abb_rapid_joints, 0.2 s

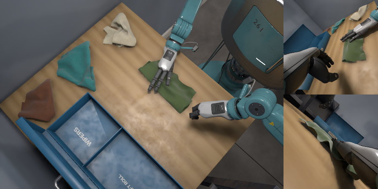R joints -5 30 -24 117 9 -29 14, 434 -145 813, 42 20 -89, 80 39 46, 30, tips 56 104 75, 27 143 97, 4 154 102. L joints 76 43 -82 128 45 -71 53, 428 83 954, 0 0 -100, -83 55 0, 31, tips 15 -24 124, 21 -70 125, 4 -70 125. Torso joints 317. Base. Camera 713 104 1773, -17 -24 -96, -82 57 1
T_ROB_R: MoveAbsJ [-4.8,29.7,-23.5,117.4,9.2,-29.4,13.6], vmax, fine, tool0;
T_ROB_R: g_MoveTo 29.5;
T_ROB_R: Set_thumb [55.6,103.8,74.6];
T_ROB_R: Set_index [27.0,143.2,97.0];
T_ROB_R: Set_middle [4.4,153.5,102.0];
T_ROB_L: MoveAbsJ [76.1,43.2,-81.9,128.0,45.1,-70.7,53.4], vmax, fine, tool0;
T_ROB_L: g_MoveTo 30.9;
T_ROB_L: Set_thumb [14.9,-24.0,124.3];
T_ROB_L: Set_index [21.2,-70.0,125.2];
T_ROB_L: Set_middle [4.1,-69.7,125.3];
Set_torso [317.4];
Set_base [0.0,0.0,0.0];

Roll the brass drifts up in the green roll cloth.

T_ROB_R: MoveAbsJ [-3.8,29.5,-23.9,116.6,9.6,-29.5,13.5], vmax, fine, tool0;
T_ROB_R: Set_thumb [55.4,103.9,74.6];
T_ROB_R: Set_index [27.1,143.2,97.0];
T_ROB_R: Set_middle [4.4,153.5,102.1];
T_ROB_L: g_MoveTo 31.2;
T_ROB_L: Set_index [21.1,-69.7,125.1];
T_ROB_L: Set_middle [4.1,-69.8,125.3];
Set_base [-0.1,-0.1,0.0];
